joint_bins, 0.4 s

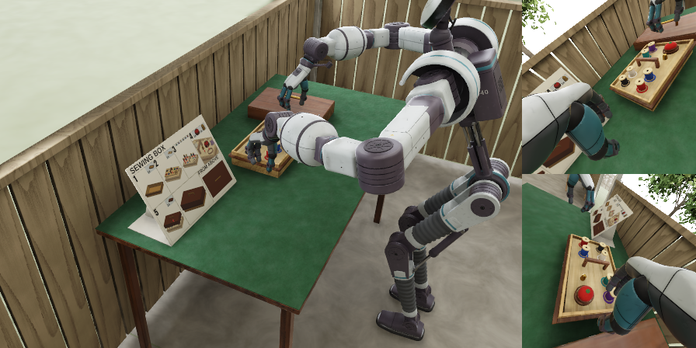R joints 97 46 -78 109 78 -56 -1, 684 -52 155, 0 -1 -100, 47 88 -1, 56, tips 21 20 153, 30 96 155, 6 96 154. L joints 88 92 -75 123 74 -42 15, 575 423 158, 0 0 -100, -92 38 -1, 50, tips 21 -23 153, 30 -93 155, 6 -93 155. Torso joints 451. Base. Camera -146 1710 1158, 40 -71 -58, -87 -50 1

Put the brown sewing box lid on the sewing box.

128 135 138 95 187 112 27 110 128 130 128 128 126 128 128 127 129 128 128 128 128 128 128 128 108 128 128 128 128 128 128 128 128 128 128 128 128 128
